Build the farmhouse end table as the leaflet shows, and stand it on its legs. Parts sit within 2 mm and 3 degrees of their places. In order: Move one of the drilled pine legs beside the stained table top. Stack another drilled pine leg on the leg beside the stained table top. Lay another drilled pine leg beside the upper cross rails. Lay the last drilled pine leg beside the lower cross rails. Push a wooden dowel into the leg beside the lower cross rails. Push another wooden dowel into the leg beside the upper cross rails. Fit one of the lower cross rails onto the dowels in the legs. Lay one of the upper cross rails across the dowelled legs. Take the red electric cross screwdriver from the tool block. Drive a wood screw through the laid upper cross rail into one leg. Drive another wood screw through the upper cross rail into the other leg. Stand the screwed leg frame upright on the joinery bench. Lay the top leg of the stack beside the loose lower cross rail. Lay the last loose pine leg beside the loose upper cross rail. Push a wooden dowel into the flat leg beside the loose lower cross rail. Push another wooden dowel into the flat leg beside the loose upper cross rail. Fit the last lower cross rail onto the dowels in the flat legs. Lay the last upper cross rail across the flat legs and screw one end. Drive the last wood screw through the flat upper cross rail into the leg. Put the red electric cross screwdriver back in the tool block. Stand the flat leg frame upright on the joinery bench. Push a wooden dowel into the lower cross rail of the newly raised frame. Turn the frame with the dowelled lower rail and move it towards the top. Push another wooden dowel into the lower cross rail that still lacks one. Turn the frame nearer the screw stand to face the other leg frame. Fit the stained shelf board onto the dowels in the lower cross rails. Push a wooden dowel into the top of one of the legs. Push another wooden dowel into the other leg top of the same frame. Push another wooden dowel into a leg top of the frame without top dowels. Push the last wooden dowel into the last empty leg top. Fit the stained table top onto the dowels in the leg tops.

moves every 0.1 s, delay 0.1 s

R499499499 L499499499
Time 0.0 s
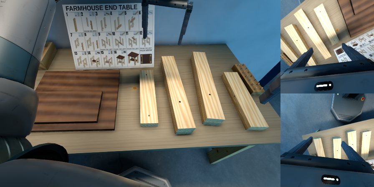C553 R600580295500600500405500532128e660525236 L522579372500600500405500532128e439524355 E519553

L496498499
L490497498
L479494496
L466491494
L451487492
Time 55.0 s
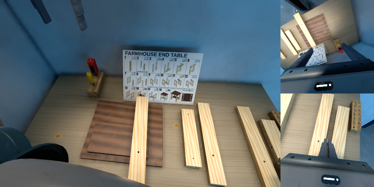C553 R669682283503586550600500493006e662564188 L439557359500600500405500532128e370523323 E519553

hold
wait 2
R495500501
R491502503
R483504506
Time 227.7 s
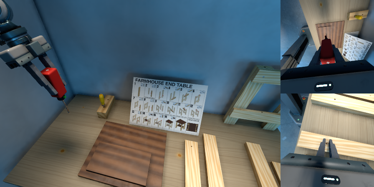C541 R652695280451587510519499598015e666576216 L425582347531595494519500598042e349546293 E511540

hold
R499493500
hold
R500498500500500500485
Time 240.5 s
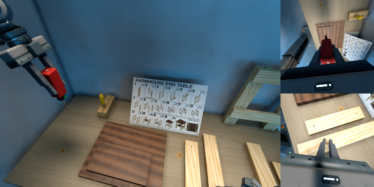C541 R591695297462587533565500576015e664582230 L425582347531595494519500598042e349546293 E511540

R499484500500501500500
R499488499
R499492499
hold
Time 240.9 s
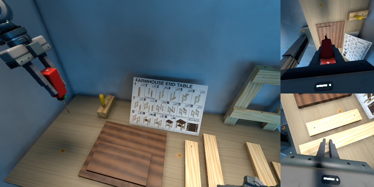C541 R591691297462587533566500575015e665580229 L425582347531595494519500598042e349546293 E511540

R500499499500500500485
hold
R500500499
hold
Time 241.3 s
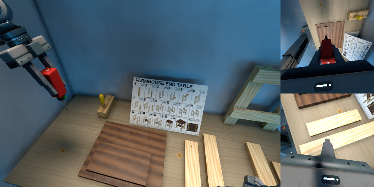C541 R591691297462587533566500575000e665580229 L425582347531595494519500598042e349546293 E511540

hold
R500501499e500499505
R500504499
R500506500
R500508499
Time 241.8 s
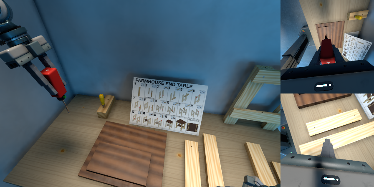C541 R591692297462587533566500575000e665579230 L425582347531595494519500598042e349546293 E511540

R500510499
R500514499
R500516499
R500516499
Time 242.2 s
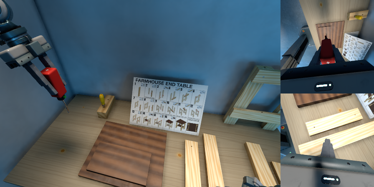C541 R591694297462586533566500575000e665581231 L425582348531595494519500598042e349546294 E511540

R500516499
R500515499
R500514499
hold
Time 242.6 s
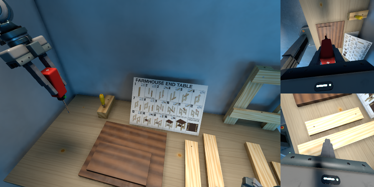C541 R591695298462586534566500575000e665582232 L425582348531595494519500598042e350546294 E511540

hold
hold
E492502
E470508
E437517
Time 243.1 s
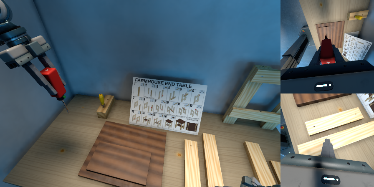C541 R589695301461586532563500577000e664581237 L421582346531595495516500599042e348546290 E509541

E402526
E375533
E362536
E365535
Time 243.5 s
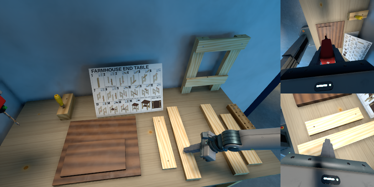C548 R547692333451586512523500597000e643579310 L377579300530595509471500596042e336543217 E483548

E383531
E414522
hold
hold
